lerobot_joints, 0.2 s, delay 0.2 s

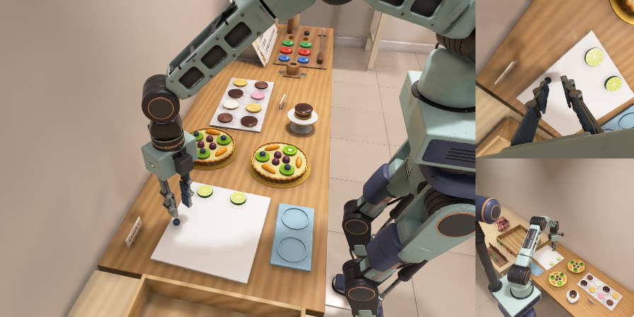R joints -29 63 -6 68 7 50 51, 585 271 66, -1 -1 -100, -49 -87 1, 30. Torso joints 427. Base. Camera 336 775 678, 16 -74 -65, -97 -22 1
{"j1.pos": -29.4, "j2.pos": 63.5, "j3.pos": -6.1, "j4.pos": 68.1, "j5.pos": 7.1, "j6.pos": 49.7, "j7.pos": 51.4, "grip.pos": 22, "t1.pos": 426.6, "forward.pos": 0.0, "left.pos": 0.0, "turn_left.pos": 0.0}

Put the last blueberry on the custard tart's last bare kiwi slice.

{"j1.pos": -29.9, "j2.pos": 66.3, "j3.pos": -6.0, "j4.pos": 63.8, "j5.pos": 7.3, "j6.pos": 50.6, "j7.pos": 52.3, "grip.pos": 22, "t1.pos": 426.6, "forward.pos": -0.2, "left.pos": -0.3, "turn_left.pos": 0.0}
